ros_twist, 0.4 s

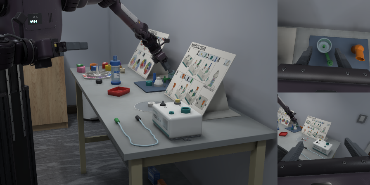R 465 -216 1157, 24 97 -7, 94 -22 26, 110. L 241 856 877, 37 40 -84, 73 -68 0, 60. Base. Camera 1159 -995 1312, -50 82 -27, 86 51 -1

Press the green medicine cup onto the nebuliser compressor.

right_twist: {linear: {x: 0.002, y: 0.002, z: -0.001}, angular: {x: 0.00, y: 0.00, z: 0.00}}
right_gripper: {position: 0.110}
left_twist: {linear: {x: 0.026, y: 0.023, z: -0.058}, angular: {x: 0.00, y: 0.00, z: 0.00}}
left_gripper: {position: 0.060}
cmd_vel: {linear: {x: 0.000, y: 0.000}, angular: {z: 0.000}}
